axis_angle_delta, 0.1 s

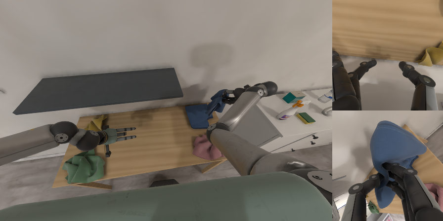R 617 -459 253, 51 41 -76, -47 -61 -64, 5, tips 0 -16 143, 23 -2 144, 0 7 148, -23 -3 144. L 447 244 203, 51 -10 -85, 5 99 -9, 50, tips 0 35 145, 23 -102 130, 0 -33 147, -23 -102 129. Base. Head -6 52. Camera 130 -8 803, 61 -6 -79, -10 -99 0

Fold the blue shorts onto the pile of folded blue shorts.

right position: 0.5 -0.2 0.1; rotation: -0.33 0.37 0.87 6.2; gripper: 0.0; thumb: 0.0 2.2 -1.1; index: 0.0 -0.7 -0.4; middle: 0.0 -1.8 -0.9; ring: 0.0 -0.8 -0.5
left position: 0.0 0.0 0.0; gripper: 5.1; thumb: 0.0 0.0 0.0; index: 0.0 -0.1 0.0; middle: 0.0 0.0 0.0; ring: 0.0 0.0 0.0
base: 0.0 0.0 0.0
head: 0.1 -0.1
